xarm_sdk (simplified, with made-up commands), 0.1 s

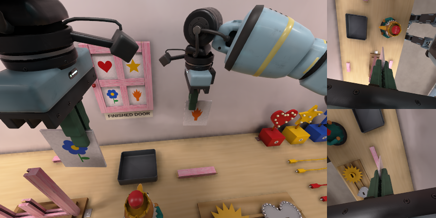R 541 -90 1097, 0 0 -100, 100 -1 0, 3. L 342 126 1181, 0 2 -100, -100 0 0, 3. Base. Camera 187 -1 1354, 79 -1 -61, -1 -100 0
right.set_servo_cartesian([541.3, -90.4, 1096.6, 180.0, 0.0, 89.5])
right.set_gripper_position(24)
left.set_servo_cartesian([342.1, 125.8, 1180.7, -180.0, 1.0, -90.1])
left.set_gripper_position(24)
base.move(0.0, 0.0, 0.0)

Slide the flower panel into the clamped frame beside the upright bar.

right.set_servo_cartesian([541.3, -89.9, 1096.7, 180.0, 0.0, 89.5])
right.set_gripper_position(2)
left.set_servo_cartesian([342.1, 126.3, 1180.7, -180.0, 1.0, -90.1])
left.set_gripper_position(0)
base.move(-4.7, 31.8, 0.5)
